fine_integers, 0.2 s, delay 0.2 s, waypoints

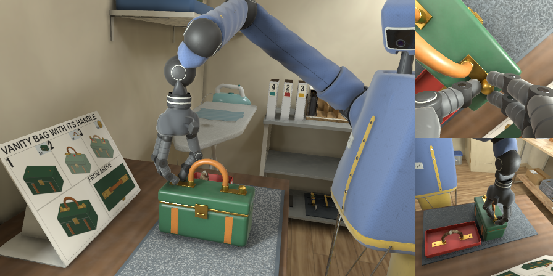R 660 233 161, 0 1 -100, 81 59 0, 7, tips 0 -15 176, 15 13 177, -15 16 178. Camera 497 1051 496, 10 -96 -27, -99 -12 5
65954,23294,16139,-14212,-28003,-97,675,0,-1480,17603,1517,1316,17707,-1517,1573,17788

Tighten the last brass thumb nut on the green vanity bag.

65903,23299,16220,-15113,-27477,-68,1325,0,-1875,17643,1517,1686,17722,-1517,1970,17817
